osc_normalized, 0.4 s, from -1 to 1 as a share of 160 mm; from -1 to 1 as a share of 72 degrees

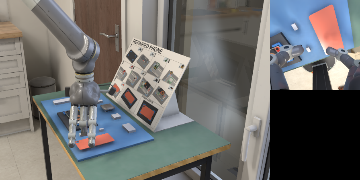R 633 -154 49, -1 -1 -100, -38 -92 2, 52, tips 0 -39 161, 30 124 157, 0 37 163, -30 124 157. Base. Camera 407 -1069 553, 38 85 -36, 91 -40 0

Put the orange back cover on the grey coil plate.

[0.069, -0.222, -0.050, 0.003, -0.006, 0.213, 0.31, 0.000, 0.000, 0.000, 0.000, 0.000, 0.000, 0.000, 0.000, 0.000, 0.000, 0.000, 0.000, 0.000, 0.000, 0.000]
